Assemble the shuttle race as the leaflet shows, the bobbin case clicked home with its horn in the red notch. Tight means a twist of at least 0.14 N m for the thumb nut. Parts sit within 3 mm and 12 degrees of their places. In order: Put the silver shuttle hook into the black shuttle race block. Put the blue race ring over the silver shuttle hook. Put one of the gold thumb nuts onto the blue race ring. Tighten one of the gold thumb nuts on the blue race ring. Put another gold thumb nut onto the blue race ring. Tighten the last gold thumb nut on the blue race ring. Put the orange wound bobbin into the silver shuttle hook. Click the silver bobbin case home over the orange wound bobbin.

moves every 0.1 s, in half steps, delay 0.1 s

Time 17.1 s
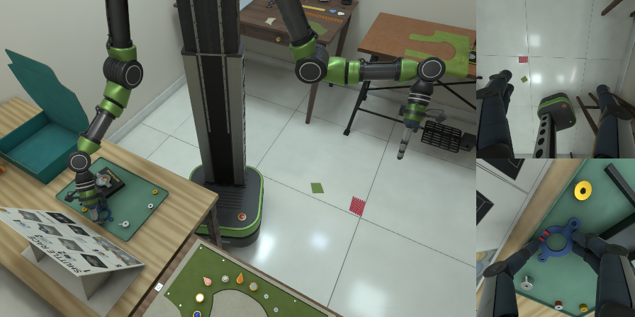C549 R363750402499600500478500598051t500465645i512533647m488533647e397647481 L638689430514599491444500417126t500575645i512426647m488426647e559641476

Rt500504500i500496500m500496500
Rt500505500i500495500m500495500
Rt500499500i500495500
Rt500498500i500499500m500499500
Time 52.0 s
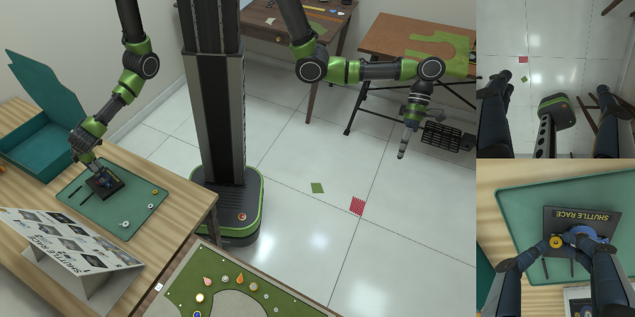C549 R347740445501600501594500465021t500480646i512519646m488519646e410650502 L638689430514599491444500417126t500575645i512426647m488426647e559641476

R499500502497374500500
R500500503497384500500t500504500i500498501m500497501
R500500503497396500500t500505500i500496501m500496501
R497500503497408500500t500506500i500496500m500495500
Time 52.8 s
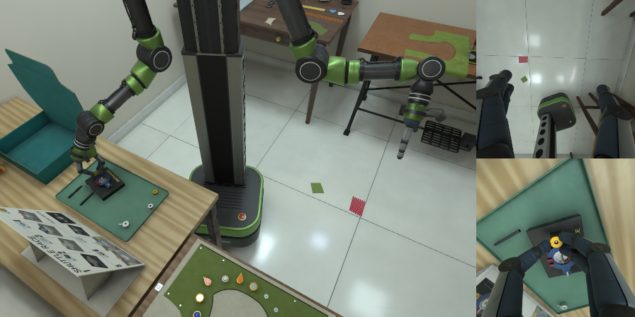C549 R347740445500600500580500560011t500484646i512512647m488511647e419649510 L638689430514599491444500417126t500575645i512426647m488426647e559641476

Ri500494499m500499499
Ri500493499
R496502502500508500500t500503499i500497499m500496499
R496502502500532500500t500507497i500494497m500493498
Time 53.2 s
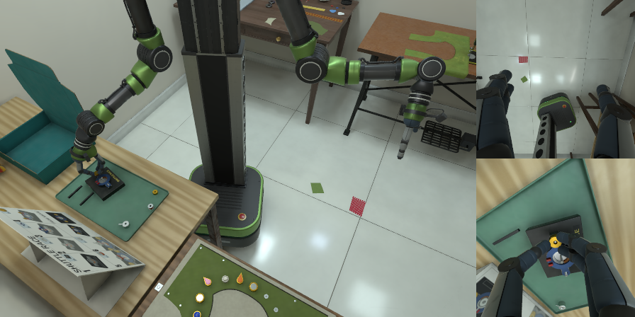C549 R348740445500600500580500560009t500484646i512510648m488510647e419649510 L639689430514599491444500417126t500575645i512426647m488426647e559641476

R497502500500558500500
R497502500500578500500t500506498
R497502500500596500500
R496502499500616503500t500505499i500495498m500493498
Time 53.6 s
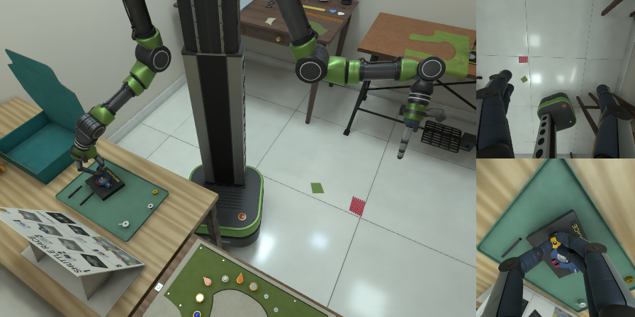C549 R348740445501600500597499526004t500487644i512509647m488509647e416650509 L639689430514599491444500417126t500575645i512426647m488426647e558641476

R496502499500632503500t500506498i500494497m500493497
R496502499500640503500
R494502501502644501500t500507497i500493497m500492496
R494502501502644501500
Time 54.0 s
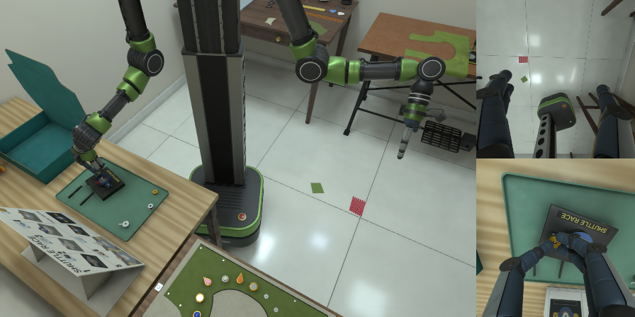C549 R348740445500600499587500451003t500488644i512509647m488509647e409650501 L639689430513599491444500417126t500575645i512426647m488426647e558641476

R494502501502644501500t500507497i500491496m500490496
R496502502502644501500
R496502502500644500500t500509497i500490496m500489496
R496502502500646500500t500510496i500489496m500488495
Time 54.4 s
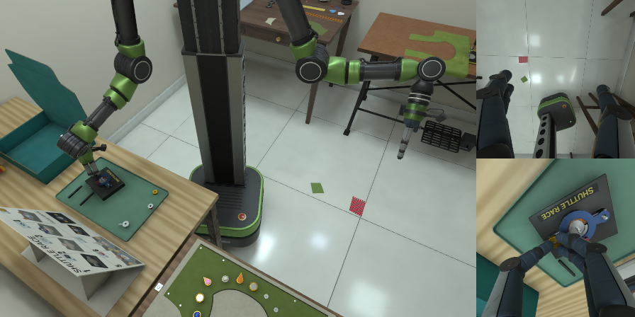C549 R347740445499600499522499403003t500488644i512509646m488508647e400649490 L639689430514599491444500417126t500575645i512426647m488426647e558641476

R496502502501646498500
R497502503501644498500t500512495i500488495m500487494
R497502503501644498500
R497502503500644500500t500514494i500487494m500486493
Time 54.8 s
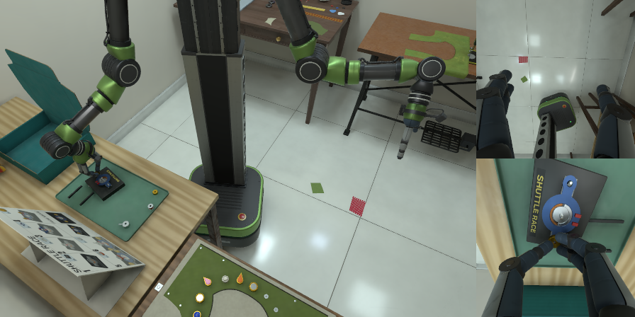C549 R347740445499600500443499418003t500488644i512508647m488508647e393647485 L638689430514599491444500417126t500575645i512426647m488426647e559641476

R499502502500644500500
R499502502500644500500t500515493i500486493m500485493
R499502502500644500500
R500502503498644499500t500517492i500485492m500484492
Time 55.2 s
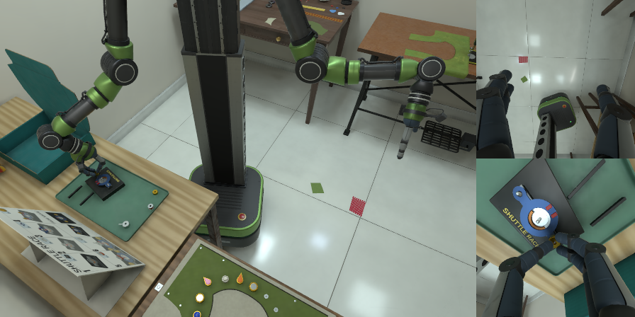C549 R347740445499600500401499487003t500488644i512508647m488508647e393648489 L638689430514599491444500417126t500575645i512426647m488426647e559641476

R502502501498620499500
R500502500498588499500t500518491i500484492m500483491
R500502500498560499500
R500502500500550500500t500519490i500483491m500481490
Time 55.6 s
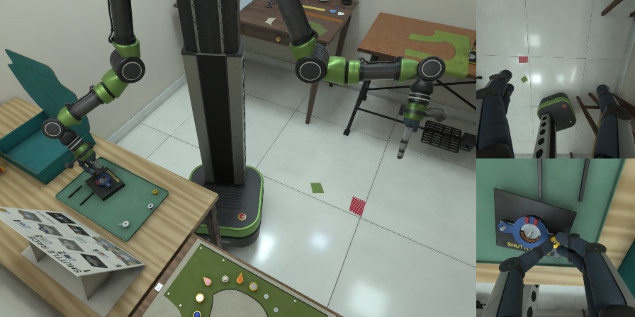C549 R347740445499600500410499544003t500488644i512508647m488508647e398649494 L638689430514599491444500417126t500575645i512426647m488426647e559641476

R500502500500550500500
R500502500500550500500
R500502500498550499500
R500502500498550499500
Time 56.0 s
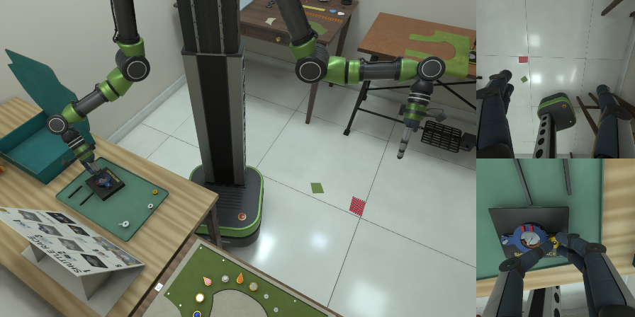C549 R347740445499600501426499567003t500488644i512508647m488508647e402650497 L638689430514599491444500417126t500575645i512426647m488426647e559641476

R500502500498544499500
R498502499500532500500
R498502499500524500500
R498502499500518500500
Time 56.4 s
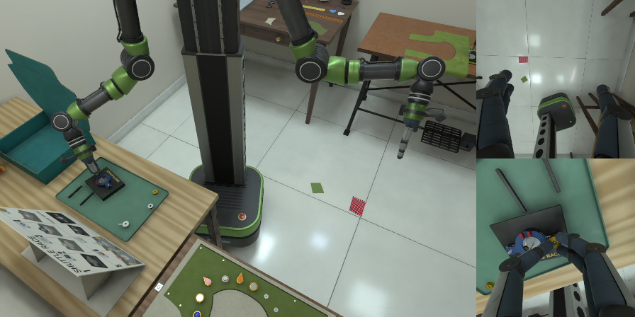C549 R347740445500600501441499581003t500488644i512508647m488508647e405650499 L639689430514599491444500417126t500575645i512426647m488426647e559641476

R498502499500518500500
R498502499500518500500
R498502499500518500500
R498502499498518499500
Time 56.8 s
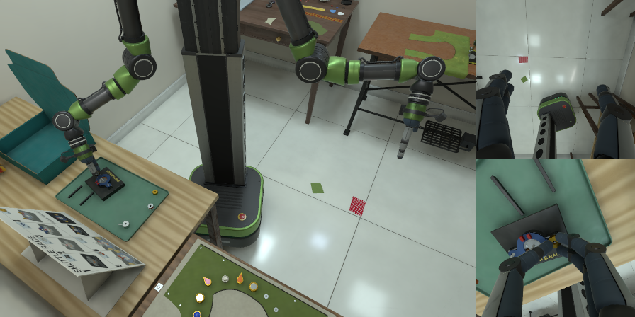C549 R347740445500600501450499586003t500488644i512508647m488508647e407650500 L639689430514599491444500417126t500575645i512426647m488426647e559641476

R499500502500496500500
hold
hold
hold
